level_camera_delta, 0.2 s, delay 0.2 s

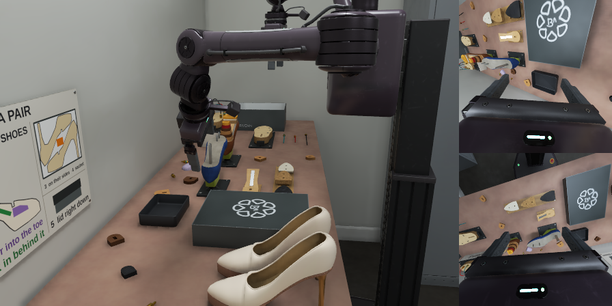R 144 92 1248, 0 100 0, -33 0 -94, 110. L -71 266 918, 5 82 56, -26 56 -79, 110. Base. Camera 507, -1 29 96, 100 2 0

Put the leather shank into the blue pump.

R500500500 L508513594512525501500 B500500500
